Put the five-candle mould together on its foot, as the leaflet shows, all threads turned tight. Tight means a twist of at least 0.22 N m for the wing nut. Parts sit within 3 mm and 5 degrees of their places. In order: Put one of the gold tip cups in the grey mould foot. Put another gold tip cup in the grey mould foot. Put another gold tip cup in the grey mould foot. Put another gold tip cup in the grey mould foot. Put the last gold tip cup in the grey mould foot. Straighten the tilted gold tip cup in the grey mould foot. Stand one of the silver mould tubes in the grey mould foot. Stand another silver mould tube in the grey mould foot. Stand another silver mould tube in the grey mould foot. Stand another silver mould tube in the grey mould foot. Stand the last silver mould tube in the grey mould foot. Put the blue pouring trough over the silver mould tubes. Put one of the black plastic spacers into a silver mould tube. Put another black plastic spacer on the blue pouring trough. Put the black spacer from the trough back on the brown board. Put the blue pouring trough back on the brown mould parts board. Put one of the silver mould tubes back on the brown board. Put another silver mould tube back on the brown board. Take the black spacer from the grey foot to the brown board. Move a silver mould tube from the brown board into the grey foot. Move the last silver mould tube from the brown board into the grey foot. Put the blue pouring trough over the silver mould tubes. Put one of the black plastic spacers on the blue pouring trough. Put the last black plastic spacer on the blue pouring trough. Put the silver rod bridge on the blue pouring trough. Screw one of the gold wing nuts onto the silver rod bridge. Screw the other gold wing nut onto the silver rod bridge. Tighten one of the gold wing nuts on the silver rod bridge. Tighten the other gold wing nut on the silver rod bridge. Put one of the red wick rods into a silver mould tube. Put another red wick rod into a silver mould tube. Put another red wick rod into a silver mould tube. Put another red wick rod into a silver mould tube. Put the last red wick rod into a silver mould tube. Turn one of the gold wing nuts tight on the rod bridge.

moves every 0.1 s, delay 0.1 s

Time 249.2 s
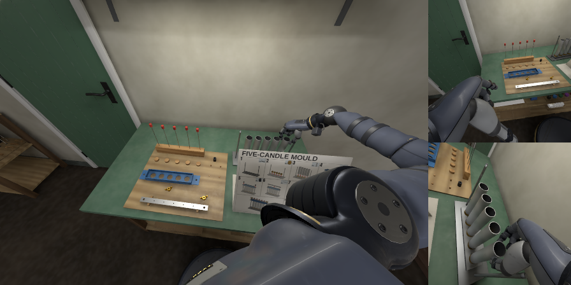C547 R591627379500600500427500569015t515525624i516567625m507544571r490540563l479539557e623563288 L379588260550587504508500400072t515512623i516395624m506457574r490460566l478461560e384583169 E465547

R500496500m500500497r500500497l500500498
R500492499
R500488499m500500497r500501497l500501498
R500486499
R500485500m500500497l500501498
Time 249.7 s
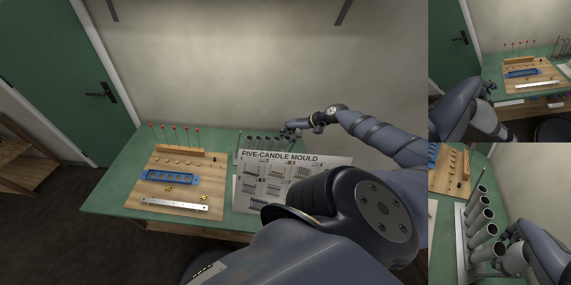C547 R591624379500600500427500569015t515525624i516568625m507544566r490540559l479540553e623563288 L379588260550587504508500400072t515512623i516395624m506457574r490460566l478461560e384583169 E465547

R500486500
R500487500m500501498r499501499
R500492500
hold
Rr500502499l500501499
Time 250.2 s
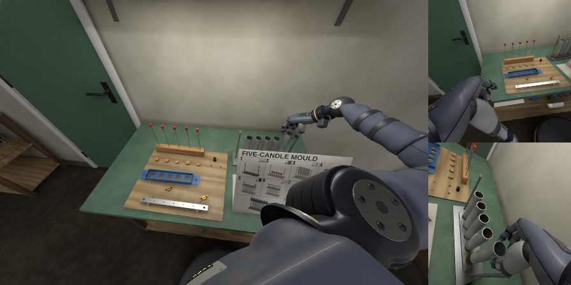C547 R591618379500600500427500569016t515525624i516568625m507544563r490542557l478541552e623562287 L379588260550587504508500400072t515512623i516395624m506457574r490460566l478461560e384583169 E465547

hold
R500497500
R500486500
R499472500
R498459500e500498502
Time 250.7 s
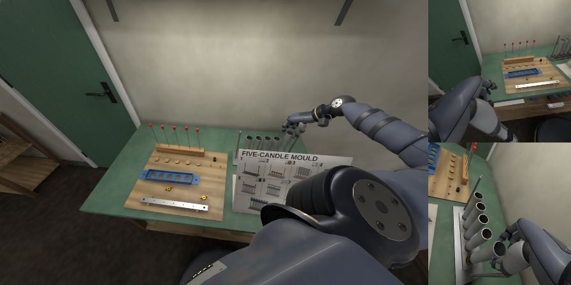C547 R591615379500600500427500569016t515525624i516568625m507545563r490543556l478542551e623561287 L379588260550587504508500400072t515512623i516395624m506457574r490460566l478461560e384583169 E465547

R497451500e500497503
R494447500e499495508
R490447500e498493512
R483450500499499500500e497494515
R477455498499497500500
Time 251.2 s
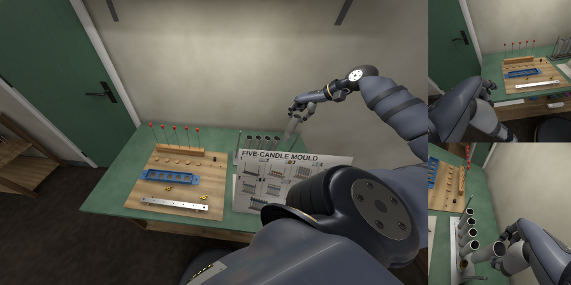C547 R589590379500600500427500569016t515525624i516568625m507545563r490543556l478542551e623559289 L379587260550587504508500400072t515512623i516395624m506457574r490460566l478461560e384583169 E465547

R469463497500494500500
R463471496500490500500
R455482494500488500500
R449490493500487500500
R447499492500487500500
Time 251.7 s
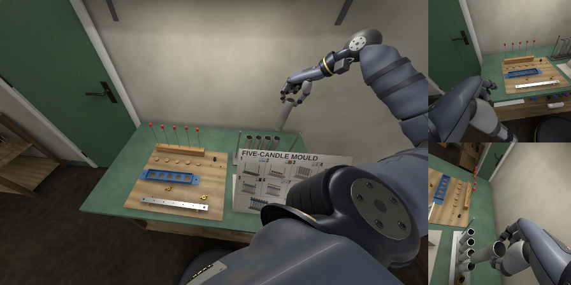C547 R571572378500600500419500559016t515525624i516568625m507545563r490543556l478542551e620555299 L379587260550587504508500400072t515512623i516395624m506457574r490460566l478461560e384583169 E465547

R447505491499487500500
R447510491499487500500
R447512491500487501500
R448516492500487501500
R449518492500487500500
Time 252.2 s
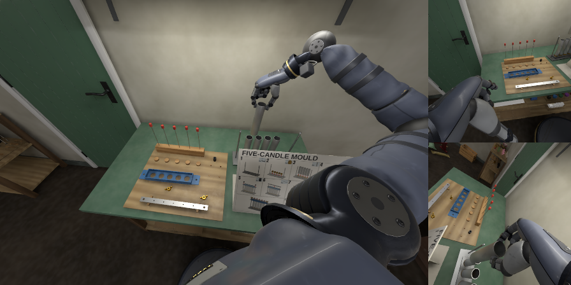C547 R543575373501600500407501537016t515525624i516568625m507545563r490543556l478542551e615551311 L379587260550587504508500400072t515512623i516395624m506457574r490460566l478461560e384583169 E465547

R450520492500486500500
R451522493500486501500
R451524494501487501500
R452525494501487501500e473497528
R454527495500487500500e470497528
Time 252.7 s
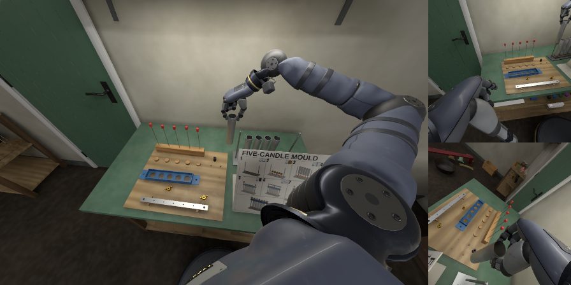C547 R516586370501600500401501513016t515525624i516568625m507545563r490543556l478542551e605550326 L379587260550587504508500400072t515512623i516395624m506457574r490460566l478461560e384583169 E465547

R455529497500487500500e467499527
R456532498500487501500
R458534500501488501500
R461537501501490500500
R465540503500493500500
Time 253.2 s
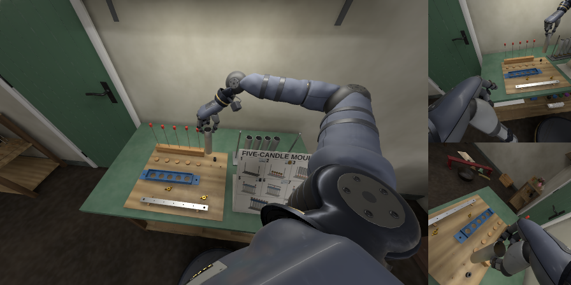C547 R492603368501600500401501489016t515525624i516568625m507545563r490543556l478542551e587551341 L380588260550587504508500400072t515512623i516395624m506457574r490460566l478461560e384583169 E465547

R472543506e470512514
R480543507
R490537506501500501500
R497528503
R501515501
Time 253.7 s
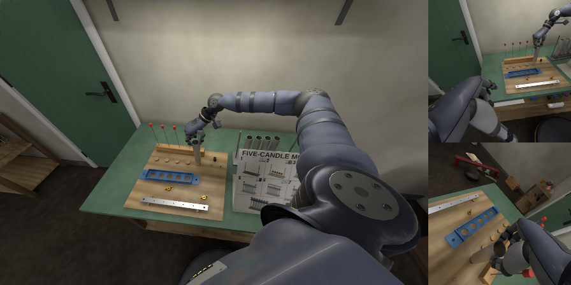C547 R478624371501600500402501482016t515525624i516568625m507545563r490543556l478542551e572558348 L380588260550587504508500400072t515512623i516395624m506457574r490460566l478461560e384583169 E465547

hold
hold
hold
hold
R501500500
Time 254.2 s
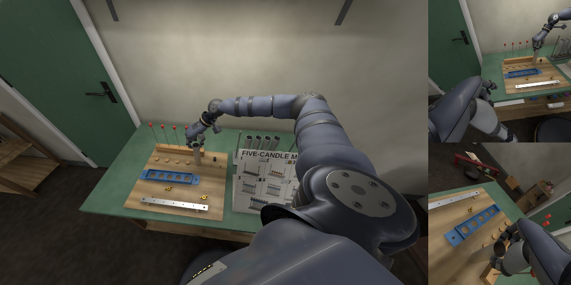C547 R478628371500600500402500482016t515525624i516568625m507545563r490543556l478542551e572560348 L379587260550587504508500400072t515512623i516395624m506457574r490460566l478461560e384583169 E465547

R501503500
R501507500
R500509500
R500509500
R500506500
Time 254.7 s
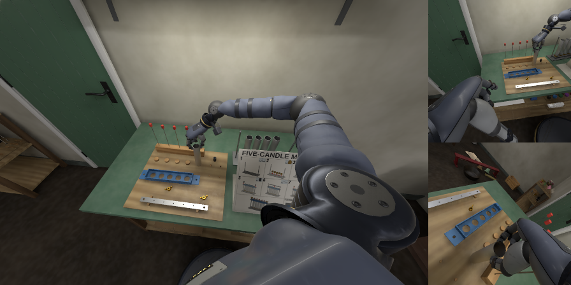C547 R478631371500600500402500482016t515525624i516568625m507545563r490543556l478542551e571561348 L379587260550587504508500400072t515512623i516395624m506457574r490460566l478461560e384583169 E465547

R500504500
Rt503521494
hold
hold
Rt501511498i501490498
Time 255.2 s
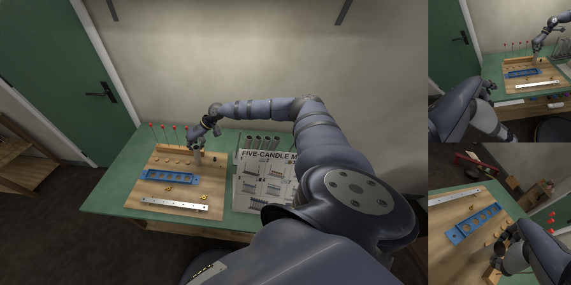C547 R478633371500600500402500482016t516525624i516568625m507545563r490543556l478542551e571562348 L379587260550587504508500400072t515512623i516395624m506457574r490460566l478461560e384583170 E465547

Rt499500500i500499500
Rt500498500i500501500
Rt500497500i500502500
Rt500497500i500504500
Rt500497500
Rm500500501
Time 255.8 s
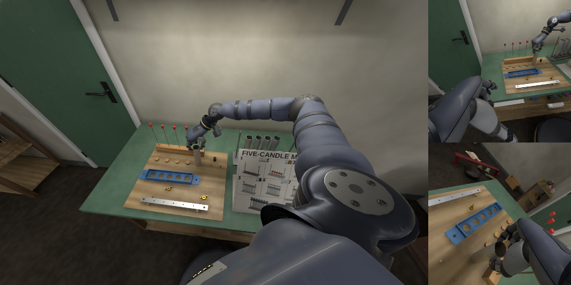C547 R478633371500600500402500482021t515522624i516572625m507545563r490543556l478542551e571562348 L379587260550587504508500400072t515512623i516395624m506457574r490460566l478461560e384583169 E465547

R500500500t500498500i500502500m500499505r500499502l500499501
Rm500500506r500498506l500498503
Rm500500506r500498504l500498505
R500495500m499500506r500498507
R501486500m499499505l501498504
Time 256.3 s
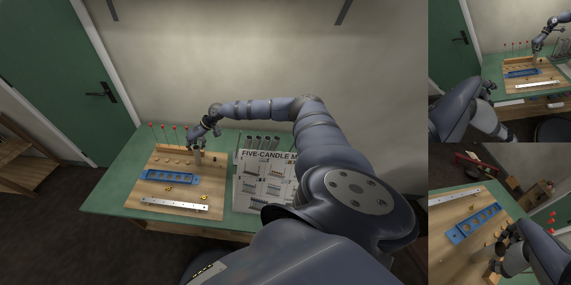C547 R478633371500600500402500482025t515519624i515574626m507544569r490541560l478540554e571562348 L379587260550587504508500400072t515512623i516395624m506457574r490460566l478461560e384583169 E465547

R507479501r500499505l501498503
R518477501m500500502r500500502l501499503
R531478501500505500500
R544481502500512500500e541484481
R552483501500517500500l500501501
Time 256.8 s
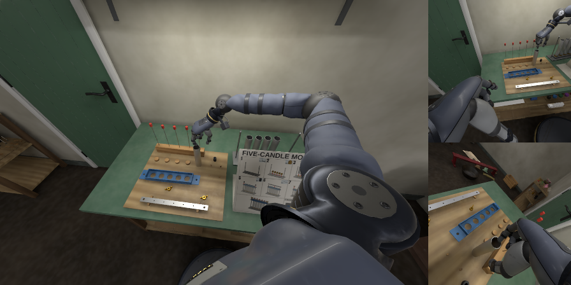C547 R488622372500600501401500487025t515519624i516575626m506543574r490540566l479538559e579558345 L380588260550587504508500400072t515512623i516395624m506457574r490460566l478461560e384583169 E465547

R554485499499519500500
R554487499499519500500
R553489500500519500500
R554490500500519500500
R554492500499519500500
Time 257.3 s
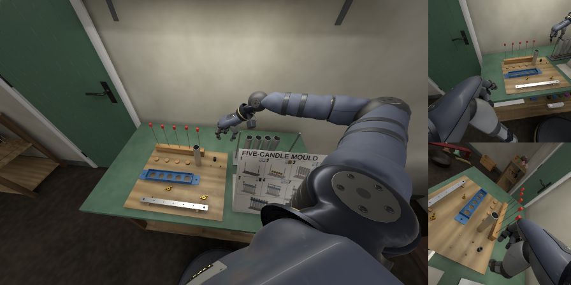C547 R517615372500600501403500522025t515519624i516575626m506544574r490540566l478539560e603553328 L379587260550587504508500400072t515512623i516395624m506457574r490460566l478461560e384583169 E465547

R555494502499519499500
R555495504500519499500
R555497505500519500500
R555499507500519500500
R554502509500518500500e513500469
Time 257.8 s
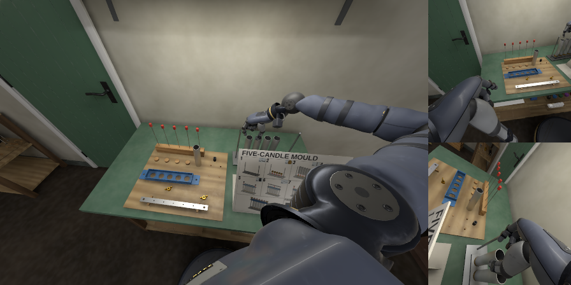C547 R546612373500600500417500555025t515519624i516575626m506544574r490540566l478539560e618550305 L379587260550587504508500400072t515512623i516395624m506457574r490460566l478461560e384583170 E465547

R554505510500518500500
R552509511500518500500
R550513512499517499500
R540515511500512499500
R527517508
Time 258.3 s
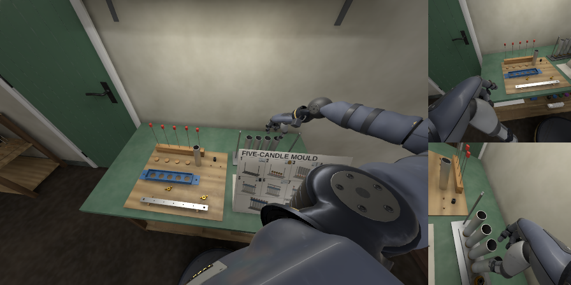C547 R574617379500600500438500579025t515519624i516575626m506544574r490540566l478539560e623549292 L379588260550587504508500400072t515512623i516395624m506457574r490460566l478461560e384583170 E465547

R515520505500501500500
R506522503
R502519501
hold
R500502499
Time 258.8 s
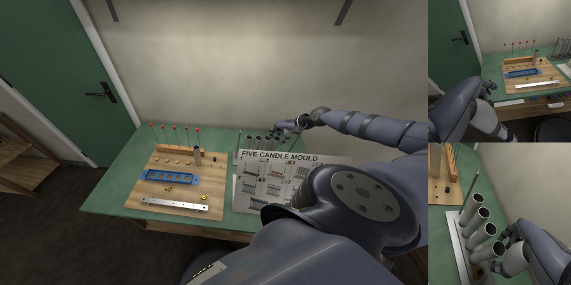C547 R580627380500600500440500580025t515519624i516575626m506544574r490540566l478539560e622550293 L379588260550587504508500400072t515512623i516395624m506457574r490460566l478461560e384583169 E465547

hold
hold
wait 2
R499500500
R499500500
hold
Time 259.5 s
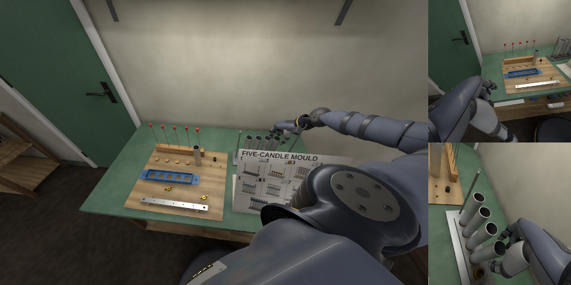C547 R579627380500600500440500580025t515519624i516575626m506544574r490540566l478539560e622550294 L379588260550587504508500400072t515512623i516395624m506457574r490460566l478461560e384583169 E465547

hold
Rt500504500i500496500
Rt500505500i500495500
Ri500495500
Rt500504500i500495500
Rt500503500i500494500
Ri500496499
Rt501511498i501488497m500500498r500501498l501500498
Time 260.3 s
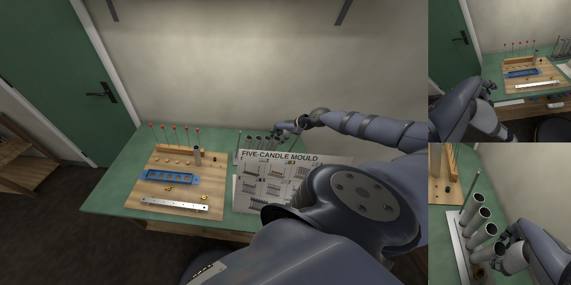C547 R579627380500600500440500580018t515524624i516569626m506544574r490540566l478539560e622550294 L379588260550587504508500400072t515512623i516395624m506457574r490460566l478461560e384583169 E465547

Rt501519495i502482494m500500497r500500497
Rt502522494i503480494m500500497l501500497
R500499500t502523493i503479493m500500497r500500497
R500496500m500500497r500500497l501500498
R500492500m500500497l500500498e501502497
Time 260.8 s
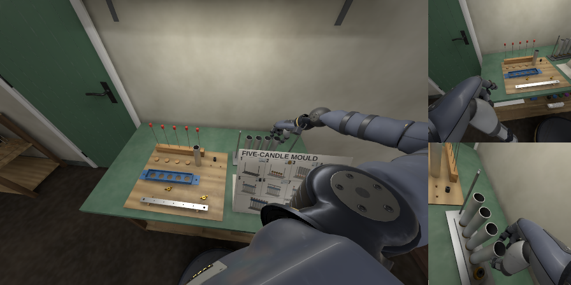C547 R579627380500600500440500580015t515525624i516568625m506544570r490540562l479539556e622550294 L379588260550587504508500400072t515512623i516395624m506457574r490460566l478461560e384583169 E465547

R500488500t502521494m500500497r500500497l500500498e501502496
R500486500e501502496
R500486500m500500497r500501497l500501498
R500491500
Rm500500497r500501498l500501498
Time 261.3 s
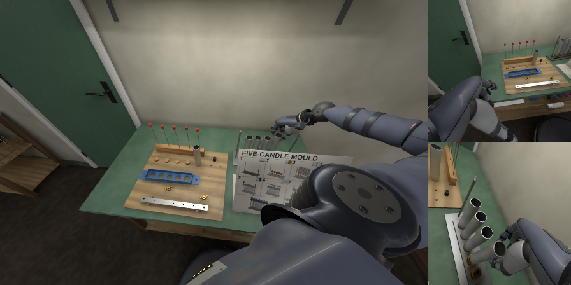C547 R579621380500600500440500580015t515525624i516568625m506544566r490541558l479540553e623550292 L379588260550587504508500400072t515512623i516395624m506457574r490460566l478461560e384583169 E465547

hold
hold
R500485500m500501499r499501499l500501499
R499469499
R499456498
R498450498r500502499
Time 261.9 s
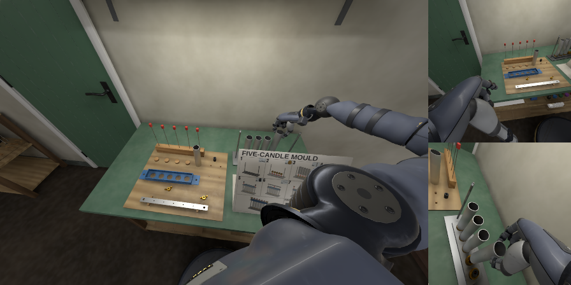C547 R579614380500600500440500580016t515525624i516568625m506544563r490542556l478541551e623549290 L379588260550587504508500400072t515512623i516395624m506457574r490460566l478461560e384583169 E465547

R497445497
R496444495e500501499
R493445494
R489446492
R484447490499498500500
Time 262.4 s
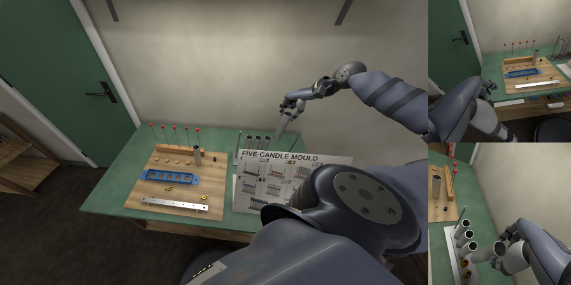C547 R577586378500600500440500580016t515525624i516568625m506545563r490543556l478542551e624549288 L379588260550587504508500400072t515512623i516395624m506457574r490460566l478461560e384583169 E465547

R480449488500495500500
R472454487500492500500
R465460487500490500500
R458467487499488500500
R453474487499488500500
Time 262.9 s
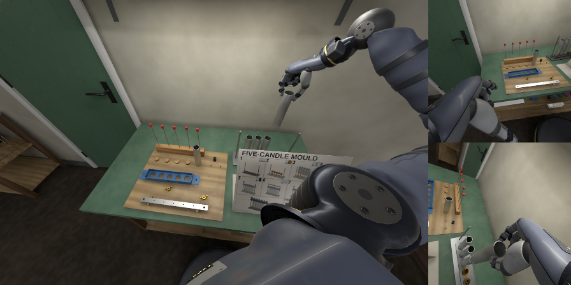C547 R565560372500600501432500573016t515525624i516568625m506545563r490543556l478542551e621547296 L379588260550587504508500400072t515512623i516395624m506457574r490460566l478461560e384583170 E465547

R448482490500488500500
R445489492500488500500
R444495494499488500500
R444499496500489500500
R444503498500489500500
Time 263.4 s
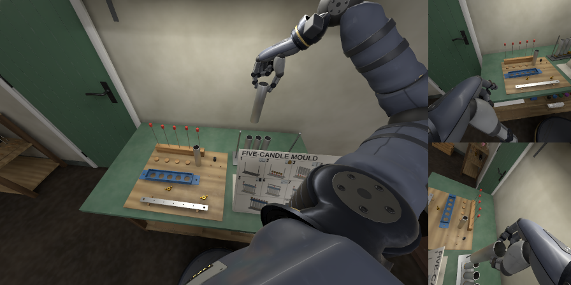C547 R537551367501600500417501556016t515525624i516568625m506545563r490543556l478542551e611548318 L379588260550587504508500400072t515512623i516395624m506457574r490460566l478461560e384583170 E465547

R445507499500488501500e468503534
R445511501500488501500e467501531
R446514502500488501500
R447518503500488500500
R449522504501489500500
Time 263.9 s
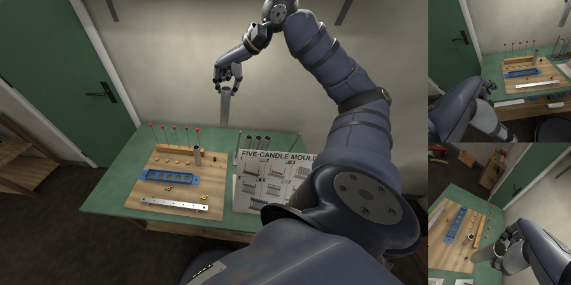C547 R507556367500600500407500537016t515525624i516568625m506545563r490543556l478542551e593549337 L379588260550587504508500400072t515512623i516395624m506457574r490460566l478461560e384583169 E465547

R451526505501489501500
R454531505500488501500
R458536506500488500500
R462539506500489500500
R466543505501489501500e478514507
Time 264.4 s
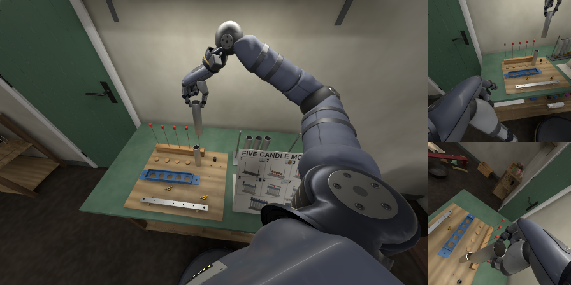C547 R482571370501600500401501516016t515525624i516568625m506545563r490543556l478542551e575555348 L379588260550587504508500400072t515512623i516395624m506457574r490460566l478461560e384583169 E465547

R471547505501489501500e479517505
R477549505501492501500e482520503
R481552504500496501500e488522500
R485553503e490520499
R489554502
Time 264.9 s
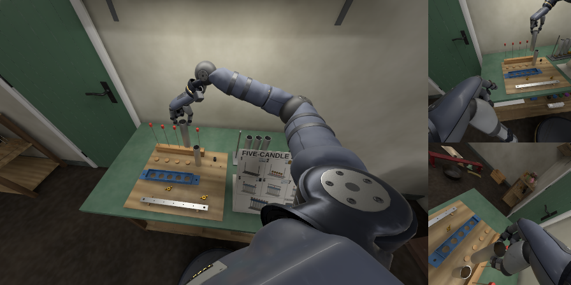C547 R467596373500600500400500500016t515525624i516568625m506545563r490543556l478542551e564565350 L379588260550587504508500400072t515512623i516395624m506457574r490460566l478461560e384583169 E465547

R493554501501500500500
R496552501
R498544501
R499534500
R500518500
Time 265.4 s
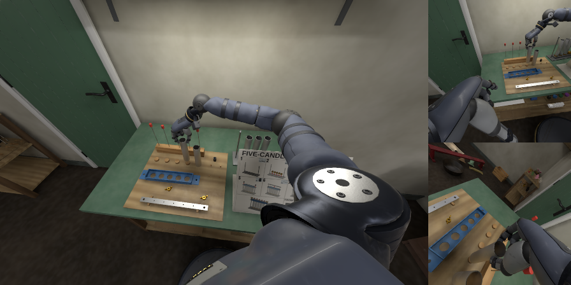C547 R463624374500600500400500500016t515525624i516568625m506545563r490543556l478542551e561576348 L379588260550587504508500400072t515512623i516395624m506457574r490460566l478461560e384583169 E465547

R500505500
hold
hold
hold
R501500499
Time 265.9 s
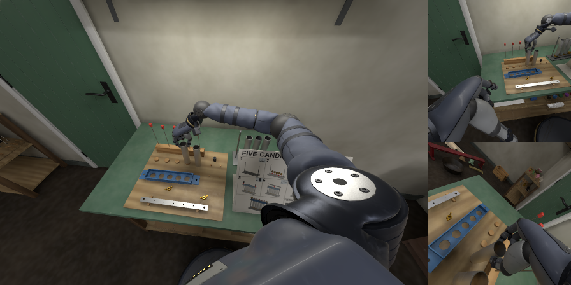C547 R463629374500600500400500500016t515525624i516568625m506545563r490543556l478542551e560578347 L379588260550587504508500400072t515512623i516395624m506457574r490460566l478461560e384583169 E465547

hold
R501503499
R500506500
R500508500
R500508500
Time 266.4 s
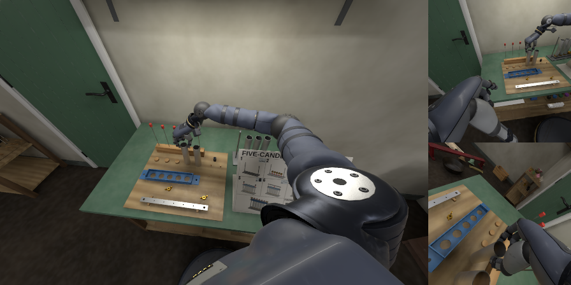C547 R463631373500600500400500500016t515525624i516568625m506545563r490543556l478542551e561579347 L379588260550587504508500400072t515512623i516395624m506457574r490460566l478461560e384583169 E465547

R500507500
R500504499
R500501499t502522493i502480494
hold
hold
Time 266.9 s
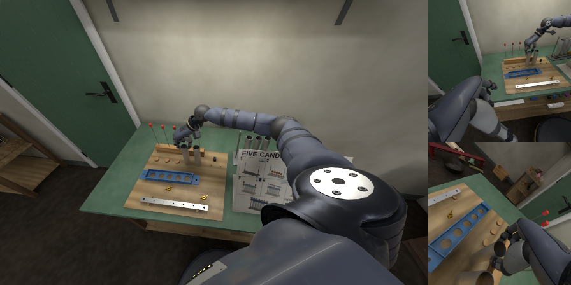C547 R463633373500600500400500500016t515525624i515568625m506545563r490543556l478542551e560580347 L379588260550587504508500400072t515512623i516395624m506457574r490460566l478461560e384583169 E465547

hold
R500501500t502516496i503484496
Rt501505499i501494499
Rt500499500i500501500
Rt500498500i500502500
Rt500497500i500503500
hold
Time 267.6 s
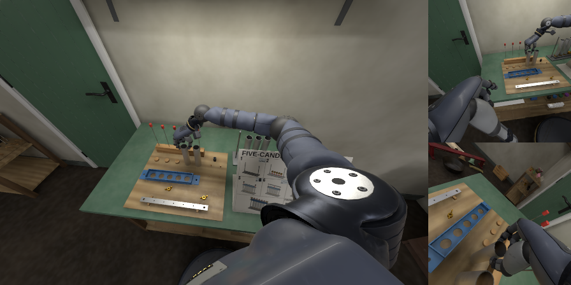C547 R463633373500600500400500500019t515524624i515570626m506545563r490543556l478542551e560580347 L379588260550587504508500400072t515512623i516395624m506457574r490460566l478461560e384583170 E465547

hold
R500499500m500500501r500499501l500500501
R500497500m500499505r500498504l501498503
R501489500m500498507r500499503l501497504
R502479500m500499507r500498506l500499503
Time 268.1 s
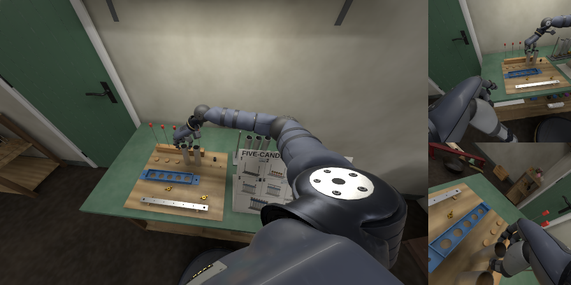C547 R463633373500600500400500500021t515522624i515572626m506544566r490542558l478540553e560580347 L379588260550587504508500400072t515512623i516395624m506457574r490460566l478461560e384583169 E465547

R508473499500499500500m500500506r500499504l501498503e509486503
R516472497500498500500m500500502r500500504l500500504e517484501
R530474494500494500500m500500502r500501503
R541476493500490500500m500501502r500500502l500501503
R548481492501487500500r500500502
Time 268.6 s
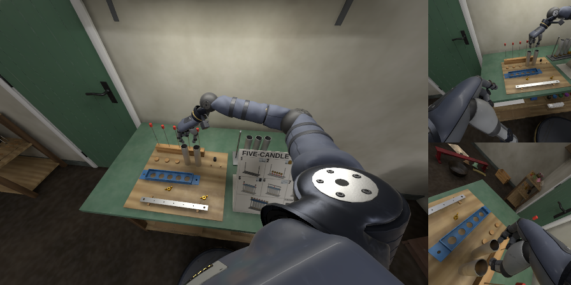C547 R472619371500600501400500494021t515522624i515572626m506543572r490541564l478539558e568573347 L380588260550587504508500400072t515512623i516395624m506457574r490460566l478461560e385583169 E465547

R551486492501487500500r500499501
R552489493500487500500m500500501r500499501
R553491494500487500500
R553493495500487500500
R554495496500487500500
